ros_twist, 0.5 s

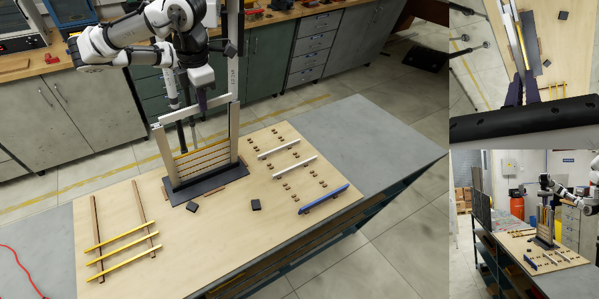R 605 87 335, -2 4 -100, 87 50 0, 7. Base. Camera 1069 180 695, -66 -5 -75, -6 100 -2

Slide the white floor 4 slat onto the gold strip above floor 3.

twist: {linear: {x: 0.000, y: 0.001, z: -0.073}, angular: {x: -0.06, y: -0.04, z: 0.00}}
gripper: {position: 0.000}
cmd_vel: {linear: {x: 0.000, y: 0.000}, angular: {z: 0.000}}
